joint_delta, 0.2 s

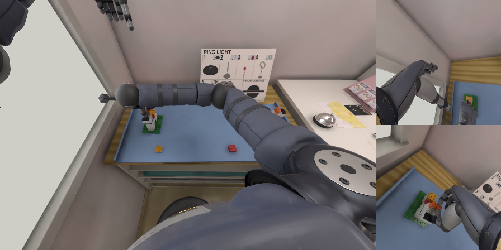R joints 74 13 -79 94 38 -106 95, 563 -20 980, -1 -3 -100, 91 -43 0, 4, tips 17 33 106, 18 59 108, 7 45 63, -10 43 56, -22 42 51. L joints 116 -8 -76 40 67 -96 54, 648 -45 1312, 0 0 -100, -98 -18 0, 96, tips 15 12 123, 21 -106 124, 4 -106 125, -13 -107 122, -28 -104 102. Torso joints 725. Head -24 53. Camera 116 -30 1428, 55 -24 -80, -40 -92 0

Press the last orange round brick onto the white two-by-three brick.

R496500497496500504499496t500510496i502487492m500500500r500499500l501499500 L500497500493500502496500
